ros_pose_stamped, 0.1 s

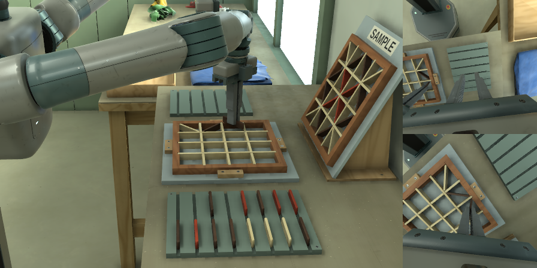R 600 133 42, 0 0 -100, 71 70 0, 5. L 530 372 156, 0 0 -100, 0 100 0, 30. Camera 455 -1127 602, 4 90 -43, 100 -4 0
right_pose: {position: {x: 0.6004, y: 0.1326, z: 0.0419}, orientation: {x: -0.385, y: -0.923, z: 0.000, w: 0.001}}
right_gripper: {position: 0.0048}
left_pose: {position: {x: 0.5299, y: 0.3716, z: 0.1558}, orientation: {x: 0.000, y: 1.000, z: -0.001, w: 0.001}}
left_gripper: {position: 0.0301}

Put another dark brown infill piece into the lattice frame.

right_pose: {position: {x: 0.5998, y: 0.1323, z: 0.0328}, orientation: {x: -0.385, y: -0.923, z: 0.001, w: 0.000}}
right_gripper: {position: 0.0000}
left_pose: {position: {x: 0.5301, y: 0.3716, z: 0.1556}, orientation: {x: 0.000, y: 1.000, z: -0.001, w: 0.001}}
